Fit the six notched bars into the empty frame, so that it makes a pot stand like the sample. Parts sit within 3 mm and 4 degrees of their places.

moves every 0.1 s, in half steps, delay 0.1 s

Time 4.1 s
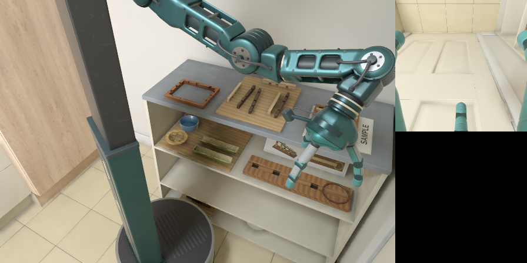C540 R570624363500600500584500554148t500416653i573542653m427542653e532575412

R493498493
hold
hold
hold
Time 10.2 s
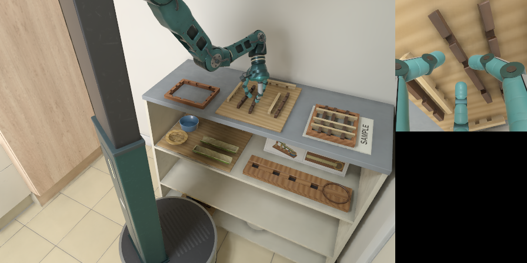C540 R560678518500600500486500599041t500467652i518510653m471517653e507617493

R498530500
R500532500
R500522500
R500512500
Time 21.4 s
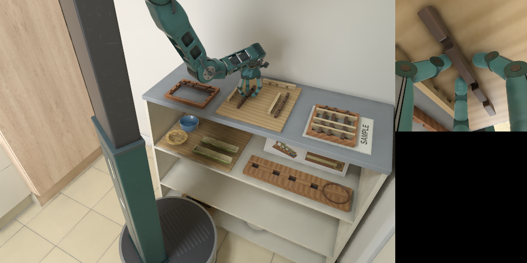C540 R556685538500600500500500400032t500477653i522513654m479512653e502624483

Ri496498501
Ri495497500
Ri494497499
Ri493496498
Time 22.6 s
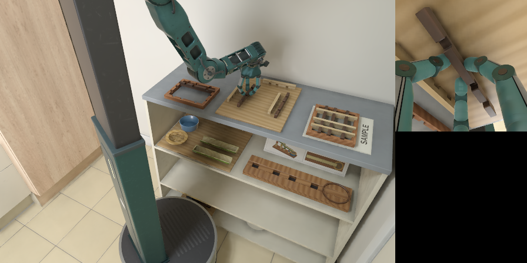C540 R556681538500600501501501400024t500476652i511507654m479512652e501624483

R484442502500462500500
R477456506500442498500
R475478509503432494500
R478490516507430487500
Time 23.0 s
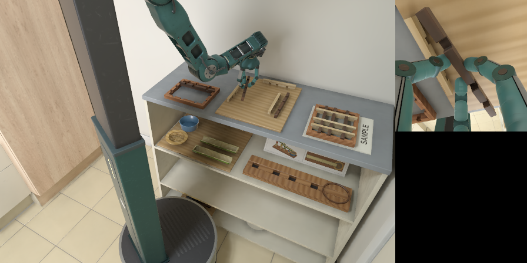C540 R552672539502600502537501407024t500476652i511507654m480512652e503623485

R486494521514432479500
R489494525519436472500
R495494528520440466500
R497494532518442462500
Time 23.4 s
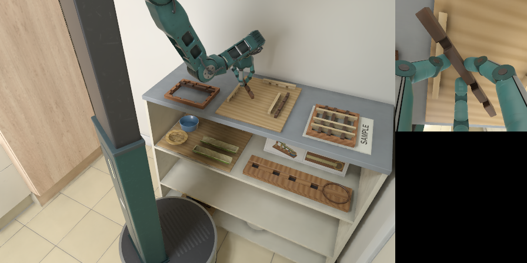C540 R550671544518597518575498434024t500476652i511507654m480512652e500624484

R500490536516442459500
R500488540510440461500
R501488544504440460500
R501486548496438461500
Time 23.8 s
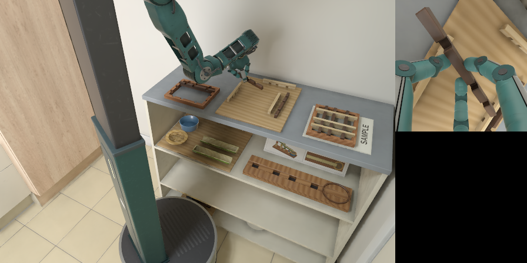C540 R550668553533587537593477471024t500476652i511507654m480512652e498625485

R499486548490436465500
R495486548483436468500
R489490545481438470500
R483492543479438470500
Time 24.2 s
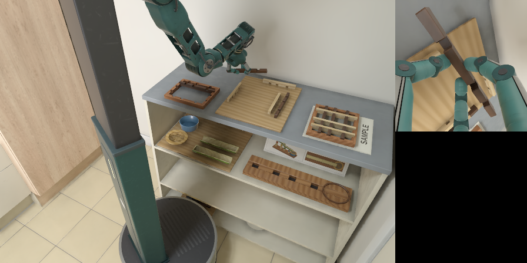C540 R550666563535583545587454517024t500476652i511507654m480512652e500621494

R480494538477438469500
R476494534477436469500
R473496531479436470500
R467498525479438470500
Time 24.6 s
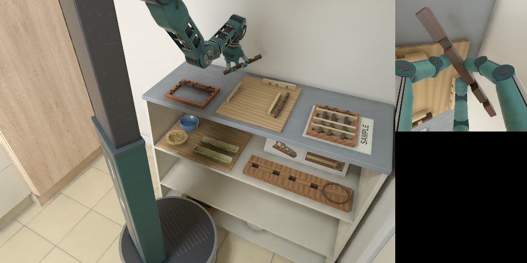C540 R545665571532582547557444560024t500476652i511507654m480512652e498618502

R462498520479438468500
R458498516481438468500
R457500512481438470500
R453500505481436468500
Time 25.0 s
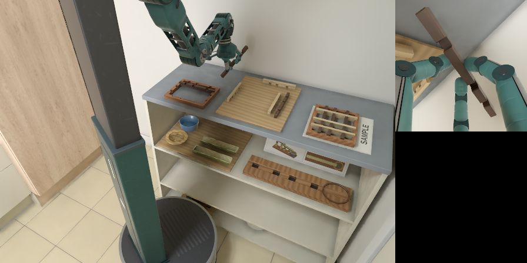C540 R536665574529582549510447584024t500476652i511507654m480512652e491619503

R452500501481436468500
R448502495481436468500
R445500492481438470500
R441500484479438472500
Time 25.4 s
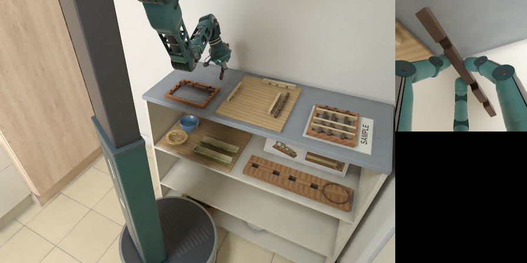C540 R525665574524583550459462583024t500476652i511507654m480512652e482624499

R440500474477436473500
R438502459474436475500
R433504445472436479500
R431508430467436485500
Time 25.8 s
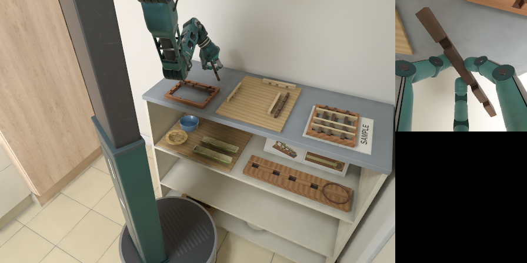C540 R512665566518588544421487559024t500476652i511507654m480512652e475629488

R434512423465438490500
R439518427460440496500
R446524438456442499500
R458536459453446505500
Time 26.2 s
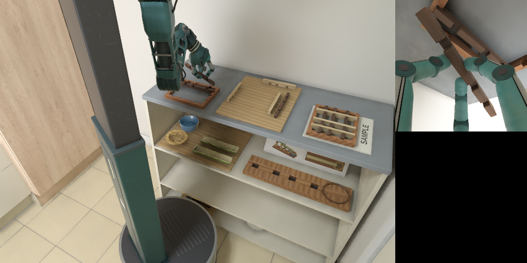C540 R499669550507597522402502520024t500476652i511507654m480512652e471632478

R470546479455454509500
R485544492469472507500
R494538497485488505500
R498522498
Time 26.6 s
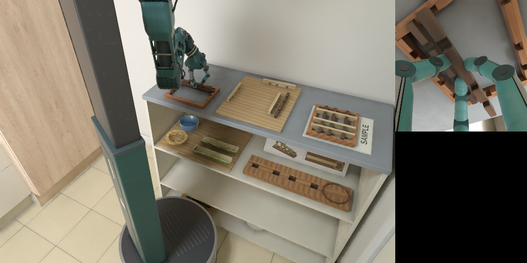C540 R494678546500600500400500497024t500476652i511507654m480512652e471631481

hold
hold
hold
R502506504493500505500
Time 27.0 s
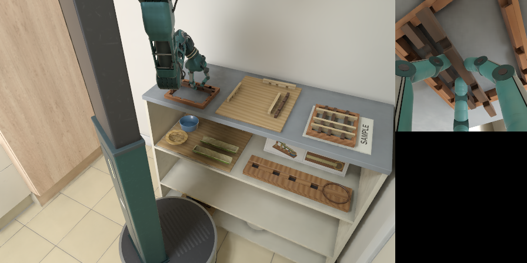C540 R494679546499600500400499497024t500476652i511507654m480512652e471631481

R502514504487502509500
R502514504489502509500
R502512502
R502508500
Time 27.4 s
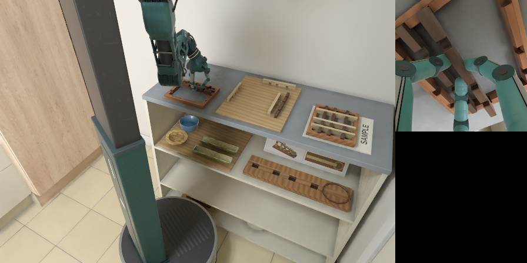C540 R494682547494600493400494498024t500476652i511507654m480512652e472630485

R500504498
R502502496
hold
R502504500500500498500
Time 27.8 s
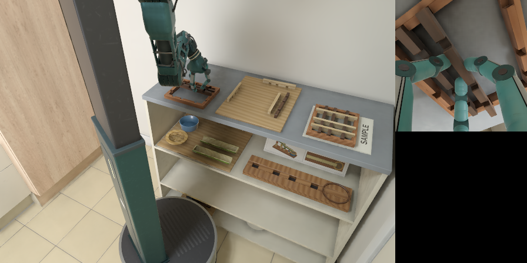C540 R495682546494600494400494498024t500476652i511507654m480512651e472630485

R500506500498500496500
R498508500496500496500
R498510500498500496500
R500510500
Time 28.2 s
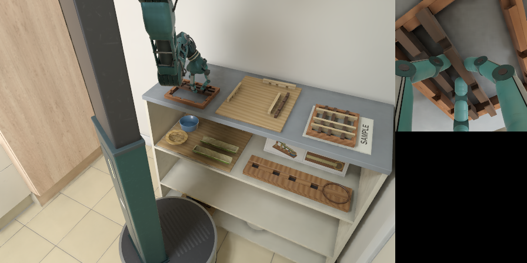C540 R495684546497600492400497498024t500476652i511507654m480512651e472630485

R500510500
hold
hold
hold
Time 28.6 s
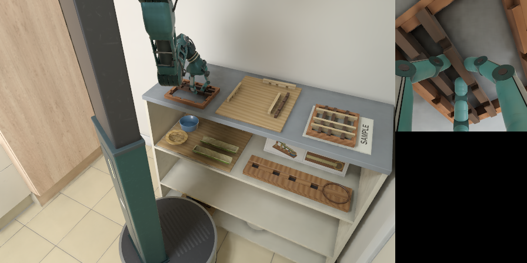C540 R495685546497600493400497498023t500476652i511507654m480512651e472630485

Rt500492500i504503500m496502499
Rt500493499
Rt500494499m496502499
R500500500498500500500t500497500i503502500m494503500
Rt500499501m496502501
